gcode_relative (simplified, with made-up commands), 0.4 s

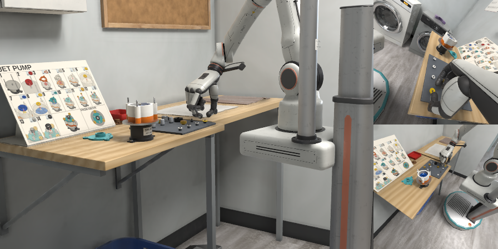R 451 74 878, 0 3 -100, 7 100 3, 11, tips 24 43 155, 25 90 157, 9 62 105, -14 57 94, -30 56 84. Base. Camera -777 1357 1174, 71 -68 -18, -70 -72 -2

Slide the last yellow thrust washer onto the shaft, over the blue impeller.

G91 G1 X0.2 Y-0.7 Z-12.5 A0.0 B0.0 C0.0 S11.2
